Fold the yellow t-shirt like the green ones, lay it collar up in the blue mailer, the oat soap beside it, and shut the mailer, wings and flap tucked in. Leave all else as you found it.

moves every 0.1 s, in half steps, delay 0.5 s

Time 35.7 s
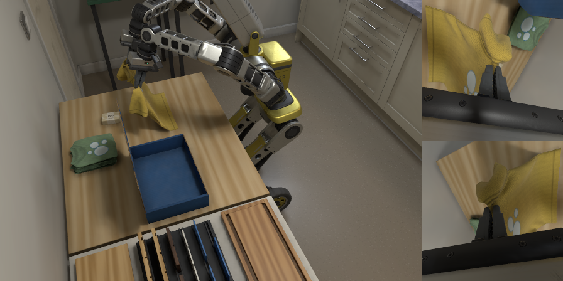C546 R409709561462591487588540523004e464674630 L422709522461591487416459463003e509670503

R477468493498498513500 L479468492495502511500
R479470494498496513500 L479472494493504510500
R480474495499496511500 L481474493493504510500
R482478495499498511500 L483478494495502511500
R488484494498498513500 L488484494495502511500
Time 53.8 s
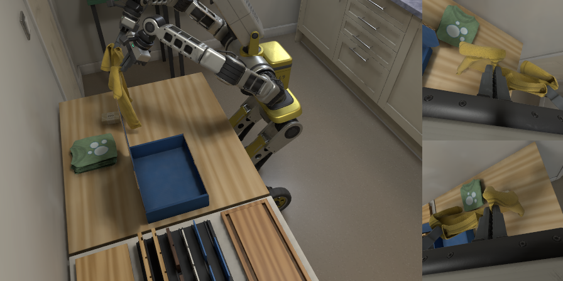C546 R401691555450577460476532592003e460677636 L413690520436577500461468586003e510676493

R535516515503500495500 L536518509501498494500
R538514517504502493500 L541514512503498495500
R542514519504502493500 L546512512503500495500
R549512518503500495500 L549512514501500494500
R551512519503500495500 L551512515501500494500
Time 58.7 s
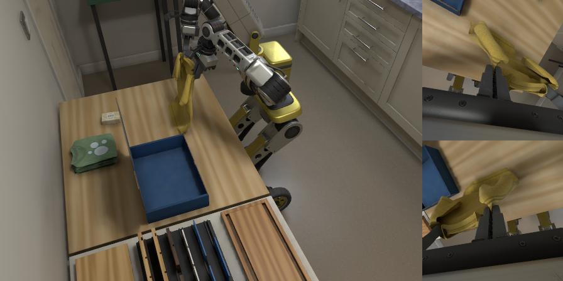C546 R466704562483594471487526596003e471668648 L479704527469594512450473583003e544678473

hold
R495494502500494504500 L496494498496506503500
R488486501500488509500 L490484497494514508500
R481476502501484512500 L481476497493516510500
R474468503502484514500 L474468498493516510500
R465464503502484514500 L469462500491516509500
R463464502500482513500e503498499 L465464498490516511500
R462470501500484513500 L462470499492516512500
R462478501500484513500 L462478499493516510500
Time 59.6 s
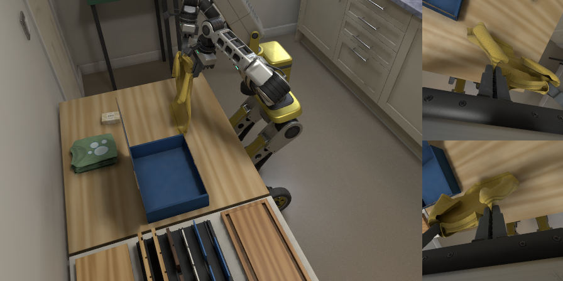C546 R463700561480593469476526594003e471668648 L475700526465593512460474588003e543677473

R461488502501486512500 L461488498491514509500
R458494503504490511500 L460496500491512509500
R453496505504492511500 L455496500491510509500
R448500505503492513500 L451496500492508507500
R443500507501492512500 L445498502492508507500
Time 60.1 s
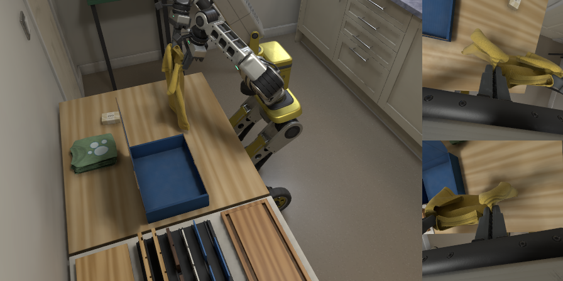C546 R454692561474590465460523589004e471669647 L467692527458590511475477594003e537675477

R442498509502492510500 L444498501493508510500e475494519
R440498508502492510500 L441498501493508510500
R437498509503492513500 L441498501491508509500
R435500510503492513500 L438498502492510507500
R435498510503492513500 L438498502492510507500
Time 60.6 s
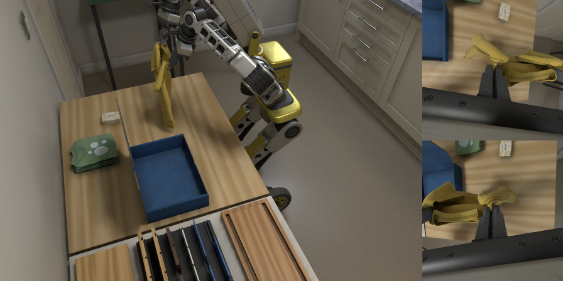C546 R441691561469587463451519585004e467671647 L453691527453588509485482597003e529674481

R437498509501492512500 L439498501491508509500
R439498510502490510500 L441498501491508509500
R441498510504492511500 L445498502492508507500
R445500508503492513500 L448498501492508507500
R452500507503492513500 L453498501491508509500
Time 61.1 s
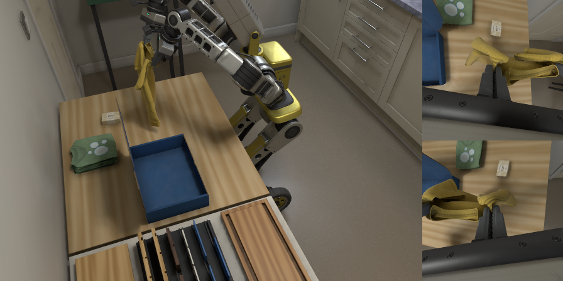C546 R425690562464584461442513581004e463675646 L437690528447585509495487599003e520674487

R455498509503492513500 L457498501491508509500
R462498508503492513500 L465498498491508509500
R470498507501492512500 L472498497491508509500
R477498506502492510500 L481498497492508507500
R483498507502492510500 L487498498492508507500
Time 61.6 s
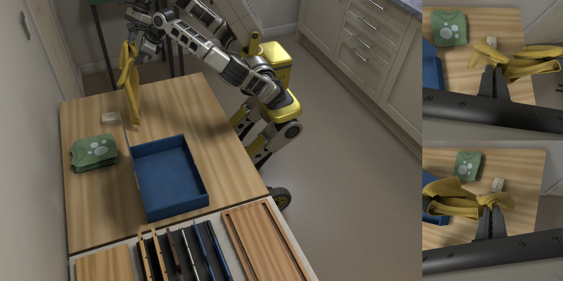C546 R410690563460581458434506575004e460679644 L422690530442581508504494600003e511675493

R490500506503496508500
hold
hold
L501500494
hold
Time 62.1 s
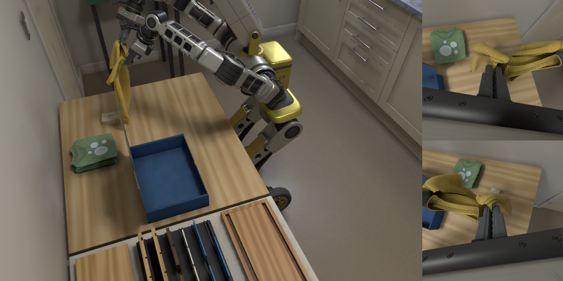C546 R403689563456577454428500569004e458681644 L414689531437577507513501599003e507676496

hold
hold
hold
hold
hold
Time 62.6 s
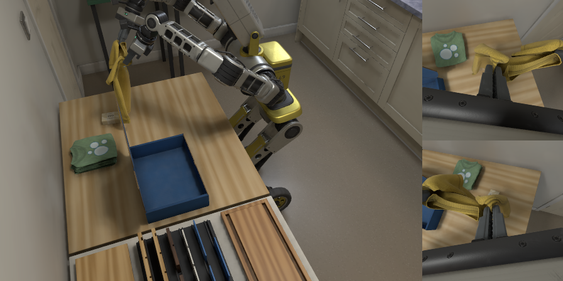C546 R402689563455577454427498569004e458681644 L414689531436577507513501599003e507677495

hold
hold
hold
hold
hold
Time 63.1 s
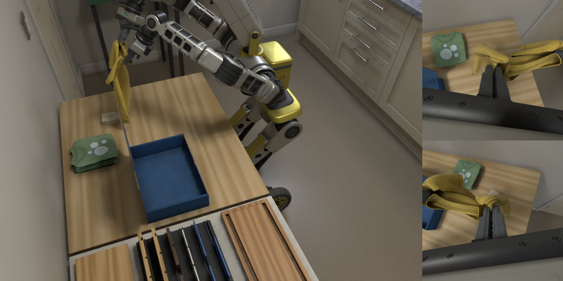C546 R402689563455577454427498569004e458681644 L414689531436577507513501599003e507677495

hold
hold
hold
hold
hold
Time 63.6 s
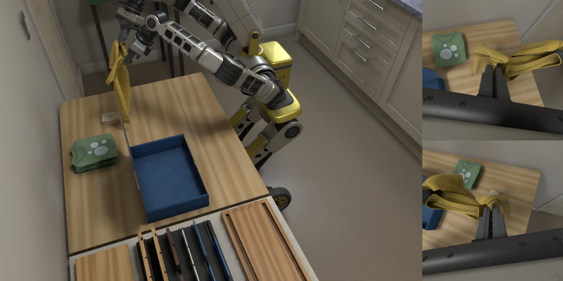C546 R402689563455577454427498569004e458681644 L414689531436577507513501599003e507677495

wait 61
R499506506499508497500 L503504495503492499500
R499514506495516493500e505496507 L502508496508486497500
R498522508494518490500 L501512498509484496500
R497528510496518491500 L500516500509482496500
R496534507496518491500 L500518500511482496500
R499534506493518492500 L500518500511482496500
